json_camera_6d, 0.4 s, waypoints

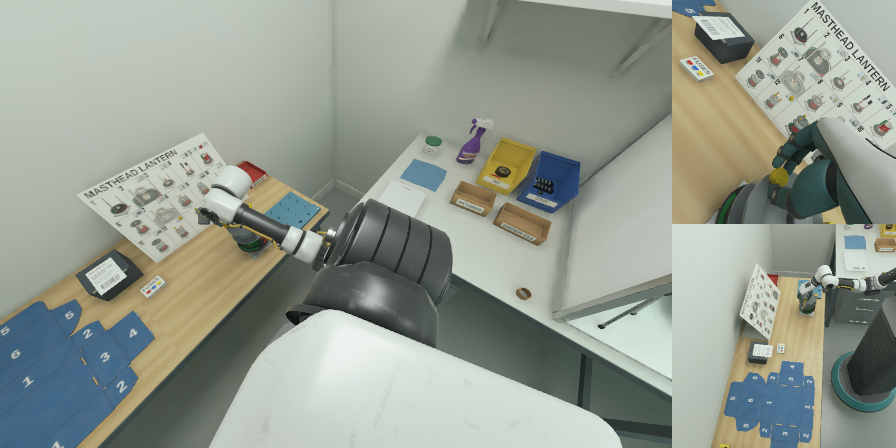R -355 -2 720, 0 58 81, -93 -29 21, 17, tips 15 30 125, 23 62 125, 6 62 125, -10 40 66, -21 40 59. Base. Head -69 54. Camera 1553, 0 -59 -81
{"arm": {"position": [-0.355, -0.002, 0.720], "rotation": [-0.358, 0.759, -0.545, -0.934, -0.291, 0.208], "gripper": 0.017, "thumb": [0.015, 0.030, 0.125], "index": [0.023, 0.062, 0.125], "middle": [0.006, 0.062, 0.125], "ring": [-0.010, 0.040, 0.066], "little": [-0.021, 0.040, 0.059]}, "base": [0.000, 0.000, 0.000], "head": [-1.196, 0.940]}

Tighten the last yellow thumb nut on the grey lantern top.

{"arm": {"position": [-0.357, -0.001, 0.720], "rotation": [-0.859, 0.415, -0.300, -0.512, -0.695, 0.505], "gripper": 0.000, "thumb": [0.024, 0.082, 0.092], "index": [0.020, 0.036, 0.114], "middle": [0.004, 0.036, 0.110], "ring": [-0.010, 0.040, 0.063], "little": [-0.020, 0.040, 0.056]}, "base": [0.000, 0.000, 0.000], "head": [-1.195, 0.940]}
